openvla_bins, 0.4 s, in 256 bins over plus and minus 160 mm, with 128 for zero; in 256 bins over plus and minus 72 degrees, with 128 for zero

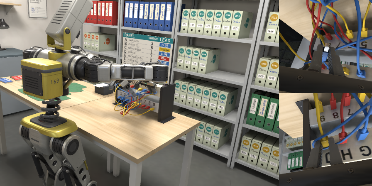R 87 -8 1538, 33 65 68, -76 -24 60, 15. L -34 8 1554, 63 73 26, -14 -22 97, 14. Base. Camera 647, 7 -95 -30

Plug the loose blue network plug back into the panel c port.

128 128 128 128 128 128 69 128 128 128 128 128 128 0 128 128 128
